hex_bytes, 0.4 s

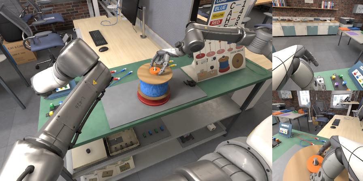R 87 487 673, -47 82 -31, -52 3 85, 34, tips 13 17 134, 17 86 136, 7 49 68, -11 47 60. L -313 362 412, -28 81 51, 88 0 48, 34, tips 13 -16 134, 17 -86 136, 7 -47 80, -11 -44 71. Base. Camera 1526, -2 69 73, 100 3 0

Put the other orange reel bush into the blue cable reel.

80B8046178008008008A67F17B18017F48587F47FE7ED87F8017E686E8018047FE800800800A9E800800800800800800800800800800800800800800800
